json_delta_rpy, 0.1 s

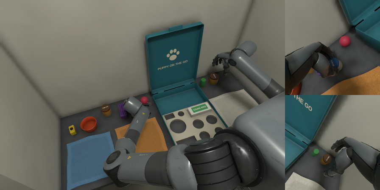R 556 -324 178, 0 1 -100, 99 -14 -1, 80, tips 17 -2 124, 28 94 125, 6 95 125, -17 95 121. L 630 217 41, 0 0 -100, -99 14 0, 35, tips 17 -20 123, 26 -72 125, 6 -71 125, -13 -41 58. Base. Camera 6 382 930, 61 -23 -76, -44 -89 -9

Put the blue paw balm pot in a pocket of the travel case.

{"left": {"position": {"x": -0.6, "y": -0.4, "z": 8.4}, "grip": 0.21, "ring": {"ring_x": -0.1, "ring_y": -0.8, "ring_z": -1.5}}}
